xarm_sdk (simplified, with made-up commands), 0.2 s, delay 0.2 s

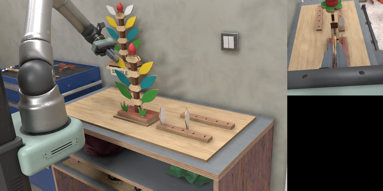R 517 123 273, 0 -82 -57, -100 0 0, 4. Base. Camera -467 -902 593, 70 63 -33, 65 -76 -8
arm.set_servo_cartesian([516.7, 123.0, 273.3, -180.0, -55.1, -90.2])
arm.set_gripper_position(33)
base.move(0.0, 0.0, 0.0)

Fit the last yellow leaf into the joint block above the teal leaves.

arm.set_servo_cartesian([516.9, 115.5, 268.1, -179.9, -55.1, -90.2])
arm.set_gripper_position(0)
